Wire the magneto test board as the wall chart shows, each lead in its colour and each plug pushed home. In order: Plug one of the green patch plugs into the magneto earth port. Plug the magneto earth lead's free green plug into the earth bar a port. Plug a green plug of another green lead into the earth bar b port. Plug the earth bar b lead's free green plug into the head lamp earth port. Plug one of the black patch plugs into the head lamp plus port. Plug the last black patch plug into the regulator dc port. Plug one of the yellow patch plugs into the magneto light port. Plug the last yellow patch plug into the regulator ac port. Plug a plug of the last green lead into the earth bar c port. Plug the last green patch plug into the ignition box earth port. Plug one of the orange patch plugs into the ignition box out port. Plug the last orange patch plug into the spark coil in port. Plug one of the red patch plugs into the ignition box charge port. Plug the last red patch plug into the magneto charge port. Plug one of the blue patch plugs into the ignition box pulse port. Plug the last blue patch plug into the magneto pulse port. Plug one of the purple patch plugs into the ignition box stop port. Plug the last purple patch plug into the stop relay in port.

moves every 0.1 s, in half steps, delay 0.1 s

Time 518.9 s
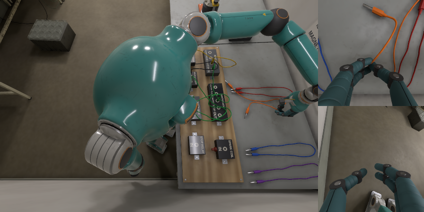C568 R420803265446575538506458591017t500482645i512516646m488516646e463687257 L643683316499600500504500600000t500504646i512496647m488495647e606611380

L523530511
L517520507
L511512503
hold
L500500500
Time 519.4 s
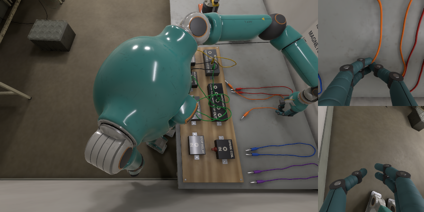C568 R420803265446575538506458591017t500482645i512516646m488516646e463687257 L647688317500600500504500600000t500504646i512496647m488495647e605614378

hold
Lt500485493i500511495
L500498500t500495496i500502497m500503497
L500496500t500514500i500485500m500487500
L501494497t500527500i500475500m500476500
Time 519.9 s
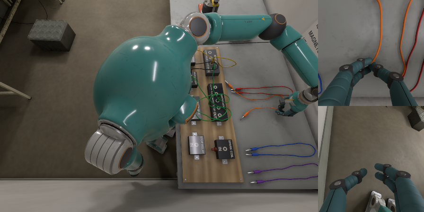C568 R420803265446575538506458591017t500482645i512516646m488516646e463687257 L647688317500600500504500600000t500505645i512495645m488493646e605614378

L500494496t500529501i500472501m500474501
L500492496i500483500m500483500
L500486496t500507500i500493500m500493500
L498476496
L499468498t500496500i500503500m500503500
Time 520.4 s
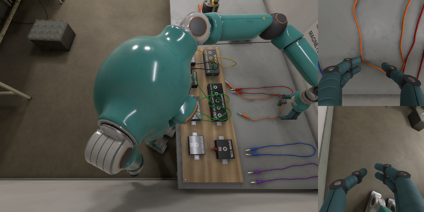C568 R420803265446575538506458591017t500482645i512516646m488516646e463687257 L647684316500600500504500600047t500533646i512469647m488469647e606612378

L500456500t500495499m500503499
L500448500i500503500m500503500
L500448500t500495500i500505500m500505500e502470504
L500456500t500496500i500505500
L500474500t500500501i500501500m500501500
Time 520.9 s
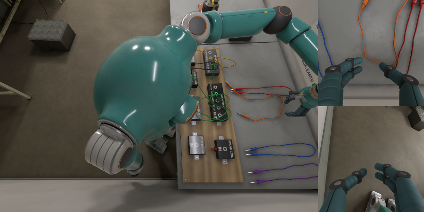C568 R420803265446575538506458591017t500482645i512516646m488516646e463687257 L647672316500600500504500600034t500526645i512475647m488474647e606606379

Lt500495499i500504499m500504499
L500500500t500498500i500502500m500502500
Lt500495498i500504499m500504499
L500498500500498500500t500497500i500503500m500503500
L498490501500486500500t500496500i500504500m500504500
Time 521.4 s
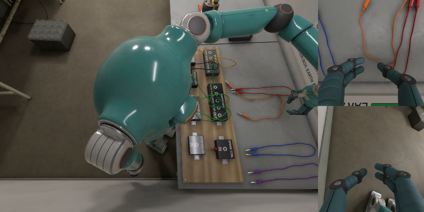C568 R420803265446575538506458591017t500482645i512516646m488516646e463687257 L647670316500600500504500600026t500522644i512479646m488478646e606605379

L496480500500472500500t500497501i500504501
L487474497500460500500t500497501i500504501m500504501
L482476496500448500500t500499500i500501500m500501500
L478480496500442500500t500495498i500504498m500504499
L473486496500438500500t500499500i500501500m500502500
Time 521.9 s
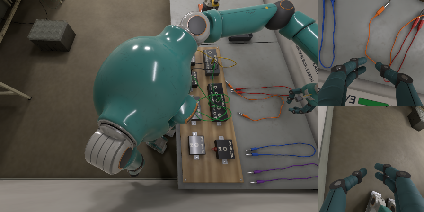C568 R420803265446575538506458591017t500482645i512516646m488516646e463687257 L643665316500600500464500593017t500517645i512483646m488482646e606603381

L469492496500438500500t500496499i500504499m500503499e497488511
Re501500502 L467496497500438500500t500492497i500507498m500506498
L467496497500438500500t500501501i500499501m500500501
L466502495500436500500i500497501
L468502494500436500500m500497501
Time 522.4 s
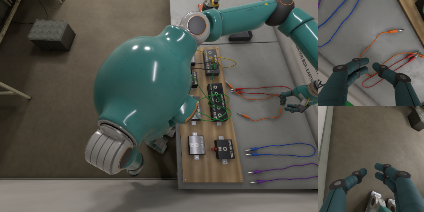C568 R420803265446575538506458591017t500482645i512516646m488516646e463687257 L634663315501600500419500558012t500515645i512485646m488485646e605601384

L466506495498436501500m500499500
L464508496498438501500t500501500
L464510496500438500500e498498505
L466512495500438500500e499498503
L466514495500438500500e499502503
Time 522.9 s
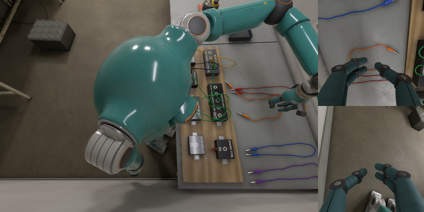C568 R420803265446575538506458591017t500482645i512516646m488516646e463687257 L625665313500600500400500504016t500517645i512484646m488484646e605602386

L465518493500438500500
L466518495500438500500
L466522495498438501500
L466524495498440501500
L468528494500440500500
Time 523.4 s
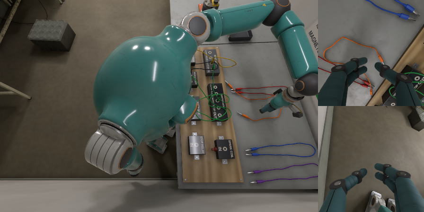C568 R420803265446575538506458591017t500482645i512516646m488516646e463687257 L616670312500600500412500453016t500517645i512484646m488484646e604604386

L470530495500440500500
L473534496500446500500e501512497
L479536499500454500500
L486536498500468500500
L491536500500480500500
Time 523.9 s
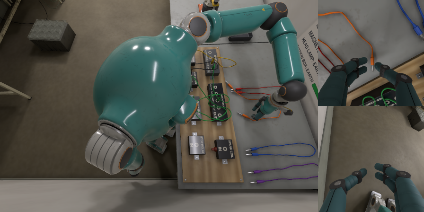C568 R420803265446575538506458591017t500482645i512516646m488516646e464687257 L609680311500600500445500416016t500517645i512484646m488484646e604609385

L496522500
hold
hold
L496530500500500500500
L494556501
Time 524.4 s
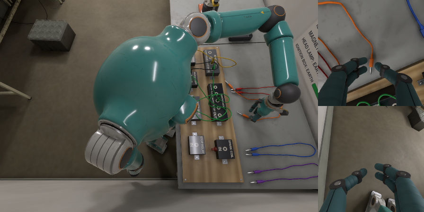C568 R420803265446575538506458591017t500482645i512516646m488516646e464687257 L608683311500600500449500414016t500517645i512484646m488484646e604611385

L495552503
L498532501t500496500i500504500m500504500
L498522501t500495500i500505500m500505500
L500518500t500495500i500505500
L501516502t500495500i500505500m500505500
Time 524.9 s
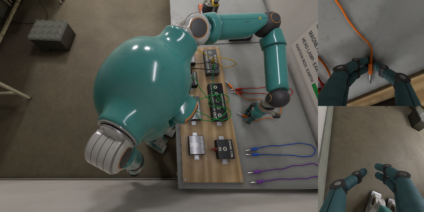C568 R420803265446575538506458591017t500482645i512516646m488516646e464687257 L607693311500600500449500414010t500514645i512487647m488487647e604616384

Lt500501500i500505500m500501500
Lt500499500i500501500
Lt500490496i500507497m500507497
Lt500481491i500513494m500514494
Lt500475487i500518491m500519491
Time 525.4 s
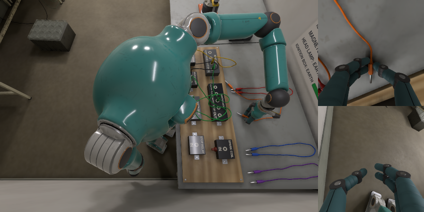C568 R419803265446575538506458591017t500482645i512516646m488516646e463687257 L607693311500600499448499414005t500512645i512490646m488488646e604617384

L503514505t500478489i500516493m500517493
L503508505t500481491i500514494m500515494
L503500505t500483492i500513495m500513495
L502488504t500485493i500511495m500512495
L501472502m500512495
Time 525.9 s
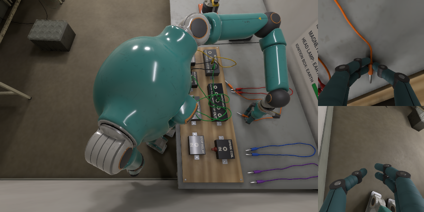C568 R420803265446575538506458591017t500482645i512516646m488516646e464687257 L607693311500600500449500414005t500511644i512490646m488488646e604617384

L498448501t500486494i500510496m500511496
L496432500498502501500t500487494e502460508
L493422499493514508500e499454516
L487418502490526516500m500511496
L486422503486534521500
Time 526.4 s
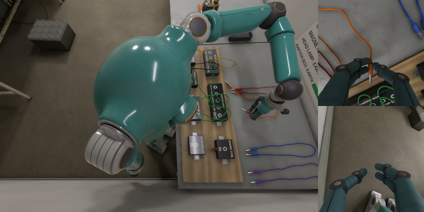C568 R420803265446575538506458591017t500482645i512516646m488516646e464687257 L606677311496600497443495418005t500511644i512490646m488488646e604608387

L483430502481540523500
L480440501476544523500t500488495i500509496
L479448502473544523500m500510496
L476456501469546523500
L476462501466546522500
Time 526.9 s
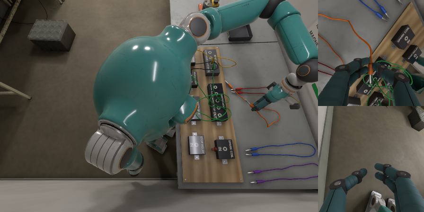C568 R420803265446575538506458591017t500482645i512516646m488516646e464687257 L599658312469593481419464454005t500511645i512490646m488488646e601602396

L477468503464546521500
L475474504461544520500
L474482502455544518500
L473486500455542516500
L471490501451538514500
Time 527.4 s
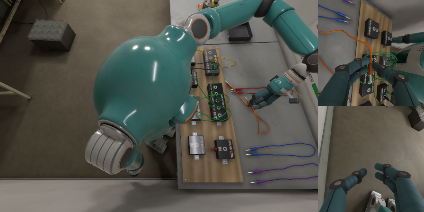C568 R420803265446575538506458591017t500482645i512516646m488516646e464687257 L592651312443575466419442507005t500511645i512490646m488488646e598608402

L471496501448536513500
L471500501446534512500
L470504502445532510500
L470510502444528509500
L470514502442526509500e483554506
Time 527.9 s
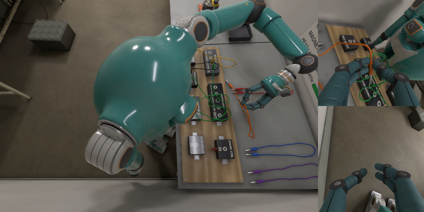C568 R420803265446575538506458591017t500482645i512516646m488516646e464687257 L583650312424547455435451558005t500511645i512490646m488488646e594620406

L470520502442522509500
L469526500441518508500
L469534500443514507500
L470540499443510507500
L473542500451506505500
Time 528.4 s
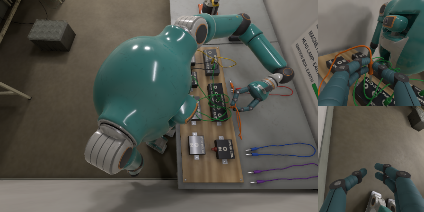C568 R420803265446575538506458591017t500482645i512516646m488516646e463686257 L575657312415515450448487585005t500511645i512490646m488488646e587639406

L478542500463504503500
L483538502476502501500
L487534500487500500500
L493520499
L498508501
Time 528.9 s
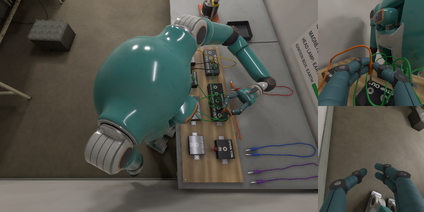C568 R420803265446575538506458591017t500482645i512516646m488516646e463686257 L571665312414503449449504586005t500511645i512490646m488488646e581649404

hold
L500500500
L500502500t500487494i500510496m500511496
L506514504499500503500t500486493i500511495m500512495
L512528505497500508500
L505528502e500512487
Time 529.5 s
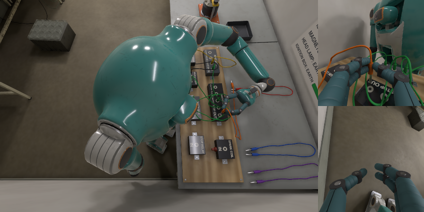C568 R420803265446575538506458591017t500482645i512516646m488516646e463686257 L572668313414501449449504586005t500511645i512490646m488488646e581651403

L495520496
L493512495
L494512496
L500514500
L504516503
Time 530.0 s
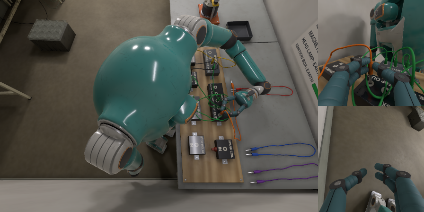C568 R420803265446575538506458591017t500482645i512516646m488516646e463686257 L571672312414499449449503586005t500511645i512490646m488488646e580652401

L504514503
L502512504
L501512502
L498510501503500496500
L497506499
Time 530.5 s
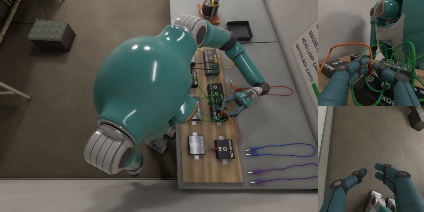C568 R420803265446575538506458591017t500482645i512516646m488516646e463686257 L572675313414499449449503586005t500511644i512491646m488488646e580653401

L497504499503500496500
hold
hold
hold
hold
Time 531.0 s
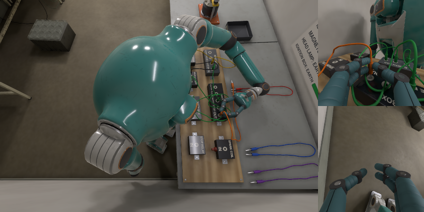C568 R420803265446575538506458591017t500482645i512516646m488516646e463686257 L571676313414501449449504586005t500511645i512490646m488488646e580653401

Lt500490496i500507497m500508497
Lt500499499i500500499m500502499
Lt500504501i500495501m500498500
Lt500505501i500495501m500498500
L498502501t500505501i500495501m500498500
L498498501501500497500t500503500i500497500
L497490499507500487500t500501500i500499500m500499500
L496482497512500480500t500495500i500505500m500504500
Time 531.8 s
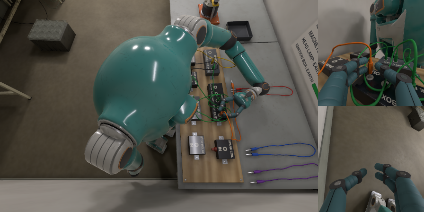C568 R420803265446575538506458591017t500482645i512516646m488516646e463687257 L571676313414506449449503586015t500517645i512484647m488484647e581652402

L499488498509500487500i500505500m500505500
Lt500495500i500505500m500505500
L500504500t500499500i500505500m500500499
L500504500i500505500
Lt500492497i500505498m500507498
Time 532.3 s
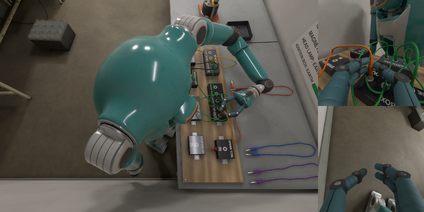C568 R420803265446575538506458591017t500482645i512516646m488516646e463686257 L571674312415513450450503586009t500514646i512490647m488486647e582649403

Lt500478489i500515492m500518493
L500504500t500467480i500524486m500527488
L500510500t500465476i500527484m500529485
L501514502502500499500
L499520503
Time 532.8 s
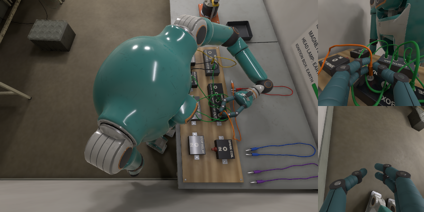C568 R420803265446575538506458591017t500482645i512516646m488516646e463686257 L571675312415513450450503586004t500511645i512491646m488488646e582649403

L498524501
L496528502502500499500
L498526501
L499522503
L499520503
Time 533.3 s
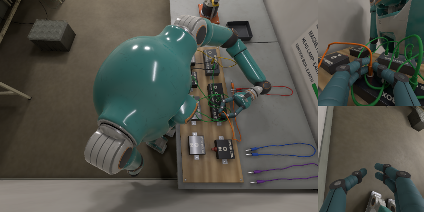C568 R420803265446575538506458591017t500482645i512516646m488516646e463686257 L571678312414513450450504586004t500510644i512491646m488488646e581651402

L499522503
hold
hold
L497510504t500470481i500524487m500526487
L500500504t500483491i500512493m500515493
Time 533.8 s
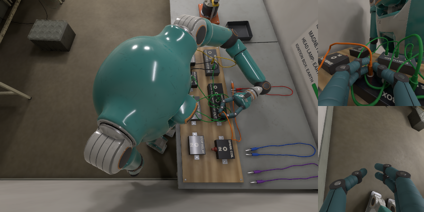C568 R419803265446575538506458591017t500482645i512516646m488516646e463686257 L571678312415513450450504586004t500510644i512491646m488488646e581651402

L505498506t500501499i500499499m500501499
L513494512t500507501i500494500m500497500
L528484519t500508501i500494500m500497499
L539470527502500499500i500495500e516470510
L540458529516498492500t500502501i500498500m500499500e523446522
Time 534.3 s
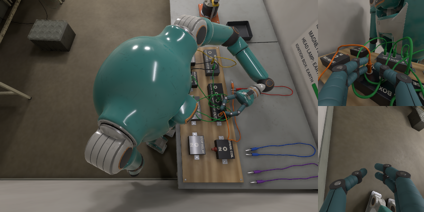C568 R420803265446575538506458591017t500482645i512516646m488516646e463687257 L576675316415515450450503586016t500518645i512484646m488484646e583647404

L534452527531496486500e525426532
L529448530542492481500e523412536
L526450534549490477500
L524452535550486475500
L521460536549482473500
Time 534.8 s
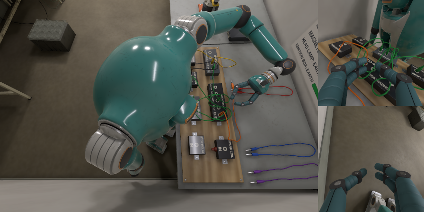C568 R420803265446575538506458591017t500482645i512516646m488516646e463687257 L584662325425549456441481579017t500518646i512483646m488484646e588624413

L519466537548480471500
L518472540546478472500
L519478542546474472500
L519486542543472469500
L518494545542472467500
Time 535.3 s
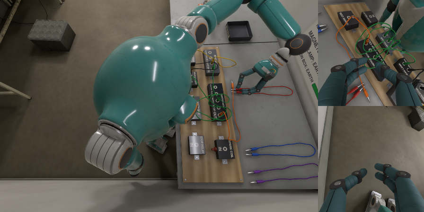C568 R420803265446575538506458591017t500482645i512516646m488516646e463687257 L589656335449580469422471555017t500518646i512483646m488484646e586604419

L517504547539470467500
L517516547536470466500
L517530550532470466500
L516548545527470466500
L515564542525472469500
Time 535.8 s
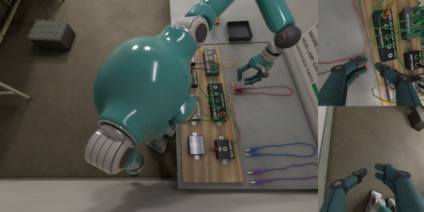C568 R420803265446575538506458591017t500482645i512516646m488516646e463687257 L595661349484598490403486522017t500517646i512483646m488484646e580590423

L512574532518480477500
L507578523508488485500
L505570513503494492500
L501556506
L501534502
